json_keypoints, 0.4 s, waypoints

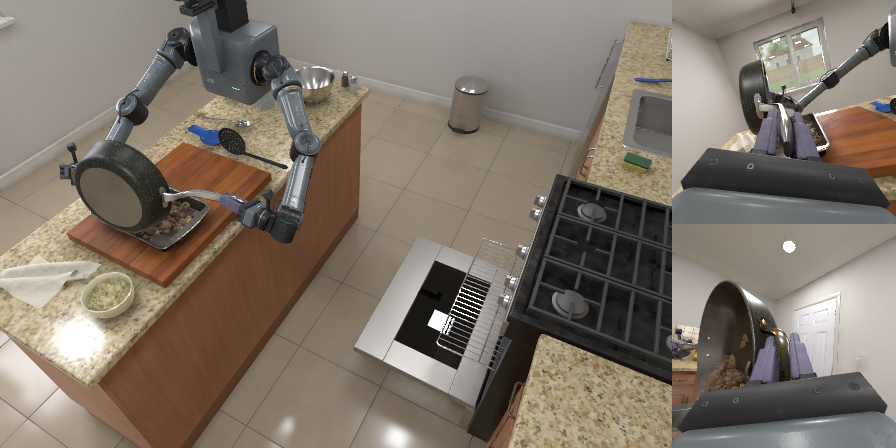R 743 -72 1194, 41 70 58, 72 -64 27, 19. L 577 421 1173, 7 -98 19, -88 -15 -45, 21. Base. Camera 1288 1260 2130, -59 -37 -72, -52 86 -2
{"right": {"points": [693.2, -156.8, 1124.8, 728.5, -59.6, 1188.9, 756.6, -84.8, 1199.6]}, "left": {"points": [569.1, 538.3, 1150.8, 559.3, 417.7, 1164.3, 595.1, 423.7, 1182.4]}, "base": [0.0, 0.0, 0.000]}

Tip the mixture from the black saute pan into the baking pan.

{"right": {"points": [678.5, -146.3, 1122.1, 712.8, -57.3, 1195.7, 726.7, -70.2, 1202.1]}, "left": {"points": [548.1, 543.0, 1151.0, 547.1, 423.6, 1166.8, 564.4, 426.8, 1177.9]}, "base": [-0.2, 0.5, 0.000]}
